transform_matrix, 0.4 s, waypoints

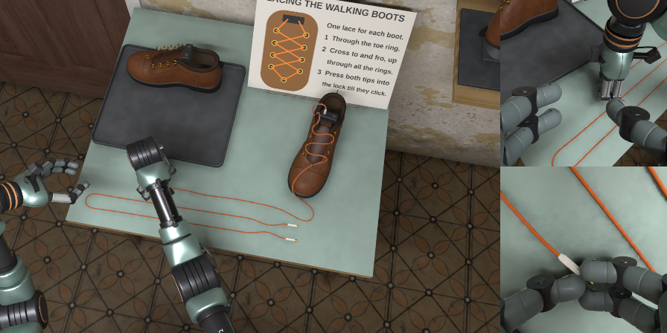R 661 -47 774, -1 0 -100, -58 81 1, 0, tips 0 -8 128, 12 6 130, -12 3 129. L 637 118 980, 39 -71 -59, -86 -50 4, 36, tips 0 27 146, 12 -26 147, -12 -26 146. Base. Camera 162 -220 2144, 36 -6 -93, -13 -99 1
right matrix: -0.814 -0.581 -0.005 0.661 -0.581 0.814 0.003 -0.047 0.003 0.005 -1.000 0.774; gripper: 0.000; thumb: 0.000 -0.008 0.128; index: 0.012 0.006 0.130; middle: -0.012 0.003 0.129
left matrix: 0.321 -0.864 0.388 0.637 -0.493 -0.503 -0.710 0.118 0.809 0.037 -0.587 0.980; gripper: 0.036; thumb: 0.000 0.027 0.146; index: 0.012 -0.026 0.147; middle: -0.012 -0.026 0.146
base: 0.000 0.000 0.000

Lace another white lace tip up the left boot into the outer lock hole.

right matrix: -0.719 -0.687 0.106 0.680 -0.675 0.726 0.129 -0.039 -0.165 0.021 -0.986 0.856; thumb: 0.000 -0.005 0.127; index: 0.012 0.003 0.129
left matrix: 0.320 -0.864 0.389 0.637 -0.493 -0.503 -0.710 0.118 0.809 0.036 -0.587 0.980
